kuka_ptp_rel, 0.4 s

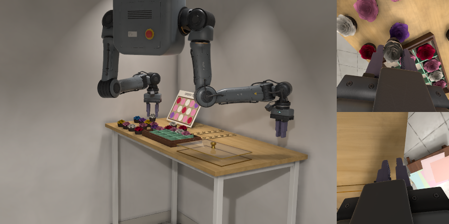R joints -6 2 54 102 30 -102 -68, 201 -590 887, 0 0 -100, -28 -96 0, 16. L joints -20 -5 0 119 -30 -100 50, 307 189 886, 0 1 -100, 36 -93 0, 38. Torso joints 553. Base. Camera -1684 -1130 1299, 84 51 -16, 52 -85 1

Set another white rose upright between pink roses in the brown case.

R: PTP_REL {A1 0.00, A2 -0.01, A3 -0.05, A4 0.03, A5 0.01, A6 -0.03, A7 0.04}
L: PTP_REL {A1 -0.96, A2 7.50, A3 -18.39, A4 0.33, A5 0.53, A6 0.55, A7 17.15}
L: GRIP(34.1)
